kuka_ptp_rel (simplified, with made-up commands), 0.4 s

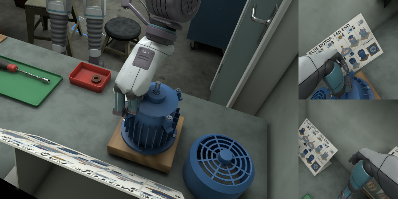R joints 84 37 -61 116 47 -97 64, 682 -69 363, 0 0 -100, 100 0 0, 119, tips 21 -14 152, 30 130 154, 6 130 155. L joints 114 60 -121 100 76 -37 28, 721 327 178, -7 2 -100, -93 35 8, 8, tips 24 -37 135, 27 -75 136, 9 -56 79. Torso joints 538. Base. Camera 1102 328 621, -68 6 -73, -3 99 12

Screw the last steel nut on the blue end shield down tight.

R: PTP_REL {A1 0.02, A2 -0.11, A3 -0.06, A4 -0.02, A5 -0.05, A6 -0.08, A7 0.05}
L: PTP_REL {A1 -2.96, A2 -0.55, A3 3.85, A4 5.36, A5 -21.01, A6 -15.19, A7 40.13}
L: GRIP(2.5)
L: SET_thumb({thumb_x 0.6, thumb_y -3.3, thumb_z -0.9})
L: SET_index({index_x 0.0, index_y 1.1, index_z -0.1})
L: SET_middle({middle_x -0.5, middle_y 0.5, middle_z 10.2})
